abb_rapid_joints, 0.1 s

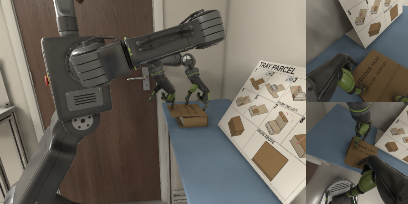R joints 105 21 -105 122 81 -85 142, 365 -24 85, -20 28 -94, 75 -57 -33, 62, tips 15 -5 125, 15 99 125, 6 44 75, -10 40 66, -22 39 59. L joints 84 6 -88 60 101 -65 6, 516 -84 57, -43 -2 -90, -59 77 26, 47, tips 15 -5 123, 15 -89 124, 6 -44 75, -10 -41 66, -22 -39 60. Torso joints 425. Base. Camera -73 -725 354, 46 83 -30, 86 -50 -5
T_ROB_R: MoveAbsJ [105.2,20.6,-105.0,122.0,81.4,-84.5,141.7], vmax, fine, tool0;
T_ROB_R: g_MoveTo 61.6;
T_ROB_R: Set_thumb [14.7,-5.3,124.7];
T_ROB_R: Set_index [15.4,98.8,125.2];
T_ROB_R: Set_middle [6.5,43.8,74.8];
T_ROB_R: Set_ring [-9.7,40.2,65.7];
T_ROB_R: Set_little [-21.5,39.1,59.4];
T_ROB_L: MoveAbsJ [83.6,6.3,-87.8,60.0,101.4,-65.0,6.3], vmax, fine, tool0;
T_ROB_L: g_MoveTo 46.7;
T_ROB_L: Set_thumb [14.8,-4.6,123.1];
T_ROB_L: Set_index [14.7,-89.0,124.3];
T_ROB_L: Set_middle [6.0,-43.6,74.7];
T_ROB_L: Set_ring [-9.8,-40.6,66.1];
T_ROB_L: Set_little [-21.6,-39.3,59.7];
Set_torso [425.1];
Set_base [0.0,0.0,0.0];

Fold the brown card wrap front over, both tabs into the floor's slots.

T_ROB_R: MoveAbsJ [105.6,20.8,-104.6,121.9,82.0,-84.7,141.4], vmax, fine, tool0;
T_ROB_R: g_MoveTo 61.7;
T_ROB_R: Set_thumb [14.8,-5.4,124.7];
T_ROB_R: Set_index [15.4,99.7,125.3];
T_ROB_R: Set_middle [6.5,43.9,74.8];
T_ROB_R: Set_ring [-9.8,40.1,65.3];
T_ROB_R: Set_little [-20.8,38.7,59.4];
T_ROB_L: MoveAbsJ [88.6,6.3,-96.6,60.2,110.7,-60.4,4.8], vmax, fine, tool0;
T_ROB_L: Set_thumb [14.8,-4.5,123.5];
T_ROB_L: Set_index [14.9,-88.7,124.2];
T_ROB_L: Set_middle [6.0,-43.6,74.8];
T_ROB_L: Set_little [-21.4,-39.3,59.7];
Set_torso [421.7];
Set_base [-0.1,0.0,0.0];
